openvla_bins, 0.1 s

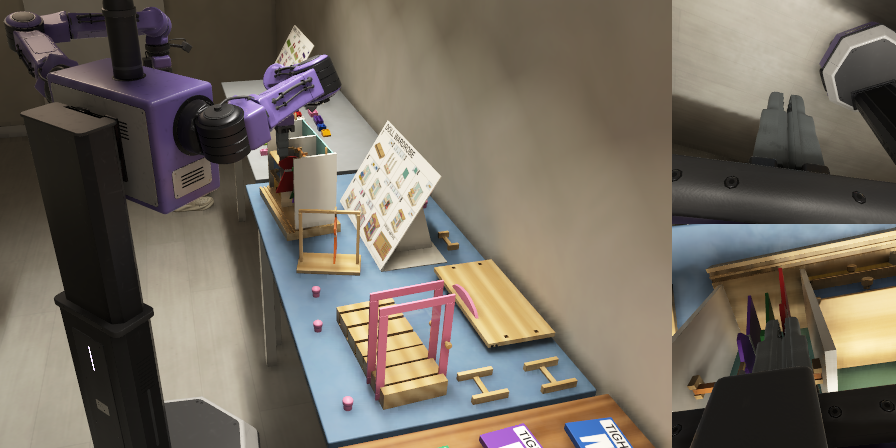R -154 -210 1885, -1 88 48, -34 -45 82, 4. L -513 -384 1943, 0 87 49, 42 44 -79, 4. Base. Camera 962, 1 -87 -49

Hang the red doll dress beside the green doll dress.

128 128 128 128 128 128 1 128 128 128 128 128 128 20 128 128 128
